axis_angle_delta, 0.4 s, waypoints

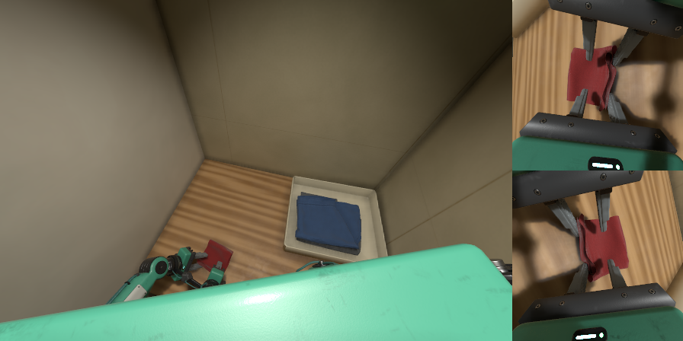R 320 123 29, 63 -7 -77, 65 -50 57, 38. L 365 186 28, 22 -59 -78, -66 50 -57, 38. Base. Head -9 52. Camera 127 -9 906, 61 -9 -79, -15 -99 0

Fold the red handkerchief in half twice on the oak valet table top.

right position: 0.6 -0.5 0.5
left position: 0.6 -0.5 0.5; rotation: 0.63 0.74 -0.23 0.1; gripper: 3.8
base: 0.0 0.0 0.0
head: 0.1 0.2
